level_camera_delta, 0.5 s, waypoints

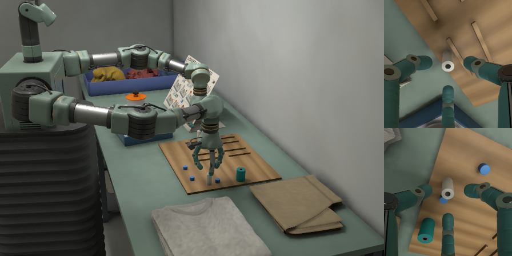R 66 787 1460, 0 100 0, -16 0 99, 50, tips 0 -33 146, 29 17 146, -29 17 147. L 36 786 1852, 0 100 -1, 28 -1 -96, 49, tips 0 32 146, 29 -16 147, -28 -16 146. Base. Camera 866, 0 40 92, 100 0 0

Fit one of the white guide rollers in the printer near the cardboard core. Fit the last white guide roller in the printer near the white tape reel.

R500514500499494500488t500506500i495497500m506496500 L500514500500500500490t500494500i495504500m504502500 B500500500
